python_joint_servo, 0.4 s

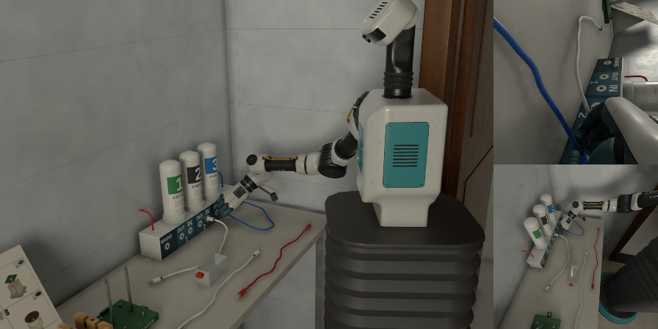R joints 16 45 61 88 -52 -118, 504 -534 852, 58 -27 -77, 42 91 0, 1, tips 18 35 106, 18 58 108, 7 43 74, -10 40 66, -21 39 60. Torso joints 435. Base. Camera 225 1166 1646, 10 -94 -33, -99 -9 -4
arm.servo_j([0.275, 0.783, 1.058, 1.540, -0.905, -2.056])
arm.gripper.move(0.001)
arm.move_thumb(0.018, 0.035, 0.106)
arm.move_index(0.018, 0.058, 0.108)
arm.move_middle(0.007, 0.043, 0.074)
arm.move_ring(-0.010, 0.040, 0.066)
arm.move_little(-0.021, 0.039, 0.060)
torso.move(0.435)
base.move(0.000, 0.000, 0.000)

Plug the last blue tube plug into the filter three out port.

arm.servo_j([0.275, 0.782, 1.056, 1.541, -0.906, -2.058])
arm.gripper.move(0.000)
arm.move_thumb(0.019, 0.045, 0.101)
arm.move_index(0.021, 0.047, 0.102)
arm.move_middle(0.006, 0.043, 0.071)
arm.move_ring(-0.010, 0.040, 0.063)
arm.move_little(-0.021, 0.039, 0.056)
